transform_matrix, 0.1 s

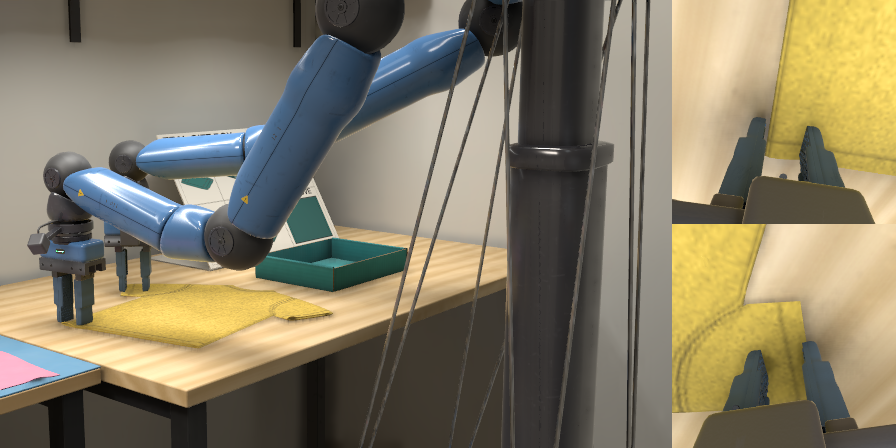R 651 49 15, 0 -1 -100, 80 59 0, 30. L 577 261 15, 0 0 -100, -100 -7 0, 30. Base. Camera -564 1299 414, 52 -84 -17, -85 -53 0
right matrix: -0.594 0.805 0.001 0.651 0.805 0.594 -0.005 0.049 -0.005 -0.002 -1.000 0.015; gripper: 0.030
left matrix: 0.070 -0.998 -0.003 0.577 -0.998 -0.070 0.000 0.261 0.000 0.003 -1.000 0.015; gripper: 0.030
base: 0.000 0.000 0.000

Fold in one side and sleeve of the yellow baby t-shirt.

right matrix: -0.594 0.805 -0.001 0.651 0.805 0.594 -0.006 0.049 -0.004 -0.004 -1.000 0.013
left matrix: 0.070 -0.998 -0.005 0.576 -0.998 -0.070 -0.001 0.261 0.001 0.005 -1.000 0.013
